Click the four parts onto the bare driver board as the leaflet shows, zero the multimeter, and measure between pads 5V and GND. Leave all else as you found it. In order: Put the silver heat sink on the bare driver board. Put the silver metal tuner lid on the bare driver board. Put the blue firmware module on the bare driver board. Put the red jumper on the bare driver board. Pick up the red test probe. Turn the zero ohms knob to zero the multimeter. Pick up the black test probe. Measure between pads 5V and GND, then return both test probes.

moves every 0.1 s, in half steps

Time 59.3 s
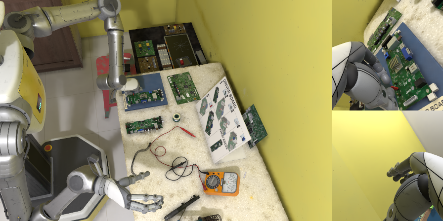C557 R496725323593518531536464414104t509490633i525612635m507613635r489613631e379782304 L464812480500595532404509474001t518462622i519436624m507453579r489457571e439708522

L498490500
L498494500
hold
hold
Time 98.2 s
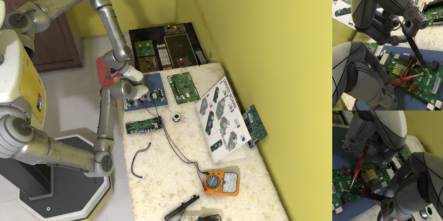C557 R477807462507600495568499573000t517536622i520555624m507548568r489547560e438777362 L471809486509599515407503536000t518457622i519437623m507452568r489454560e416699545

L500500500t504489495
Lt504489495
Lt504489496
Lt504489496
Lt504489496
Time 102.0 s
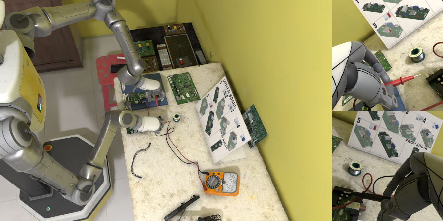C557 R497804419517596522599484494000t517536622i520555624m507548568r489547560e420786338 L496804462512599497402512483000t518457622i519437623m507452568r489454560e431713530

R519508447512534497500e472510497 L527504471492480496500
R521510445512534499500e474510501 L527504471492480496500
R521508447514534499500e476508503 L527502471492480496500
R519508447512534499500e478508505 L527504471492480498500
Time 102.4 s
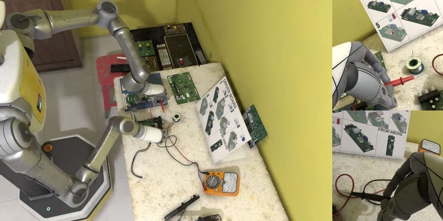C557 R502806408523594526594486468000t517536622i520555624m507548568r489547560e413789338 L503805456515599492406512467000t518457622i519437623m507452568r489454560e435719523

R519508447512534497500e480506507 L527504473492480496500
R519508447512534497500e482506509 L527504473492480496500
R519508447512534499500e486504511 L527504471492480496500
R519508447512534499500e491504512 L527504471492480496500
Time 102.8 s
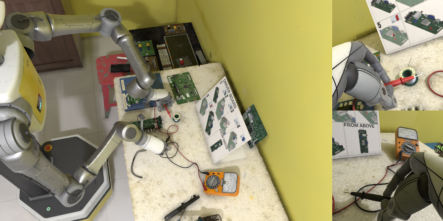C557 R508808396530591529582490444000t517536622i520555624m507548568r489547560e409790339 L509807450518598488413511452000t518457622i519437623m507452568r489454560e439724515

R519508447512534497500e502500500 L527504471492478496500
R519508447512534499500e513494487 L527504473492478498500
R522508449512534499500e512496493 L527504473492480498500
R522510451512534497500e504500508 L525504473492480496500e516514455
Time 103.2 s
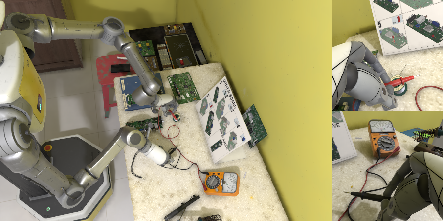C557 R513810385538588528565496424000t517536622i520555624m507548568r489547560e409790338 L516808444521597485422508438000t518457622i519437623m507452568r489454560e442729506

R520518455512530495500 L525504473492480496500e522502451
R518526461510526494500 L527504473492480496500e525492445
R517532469508520492500 L527504471492480496500e525488443
R515538477506514492500i502489494e500498496 L525502471492480496500e523488443
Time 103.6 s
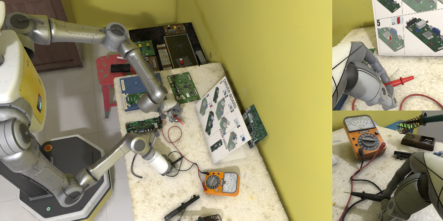C557 R518816377547584528550500414000t517536622i520555624m507548568r489547560e408790339 L522809437526595483432505427000t518457622i519437623m507452568r489454560e447728495

R509536484504510494500t501506498i501495497e506498490 L525502473492480498500e519490441
R506526490502506496500t500499500i501500500e504498494 L527504473492480498500e517492439
R502516496502504498500i500501500e502500500 L527506471492480496500e513500439
R498508500 L527512471492482494500
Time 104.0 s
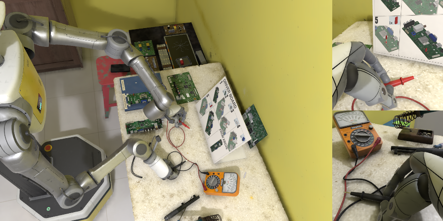C557 R520822375550582527546501411003t517534622i520557624m507548568r489547560e408790338 L529811431531593481444501417000t518457622i519437623m507452568r489454560e451726483

R498498502t500499500i499501500 L527522473492484492500
R498488502i500501500 L525530475494486490500e499518432
R496474498t499494500i499506499m500500501r500499501 L521534477494490490500e497514436
R494458492i499509499m500499505r500498505 L515532483496492492500t503490496i502510496e495516442
